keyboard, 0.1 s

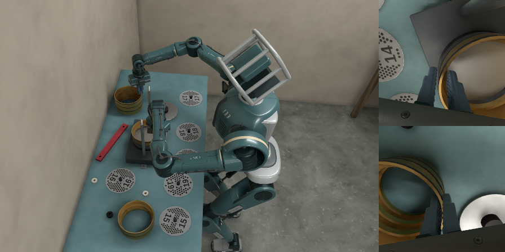R -211 1262 1401, 0 100 0, 90 0 45, 5. L -87 1246 1055, 0 100 -1, -83 0 55, 17. Base. Camera 1353, 4 74 67, 100 -5 0

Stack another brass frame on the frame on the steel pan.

R> x5 L> d2 r8 s1 e1 z15
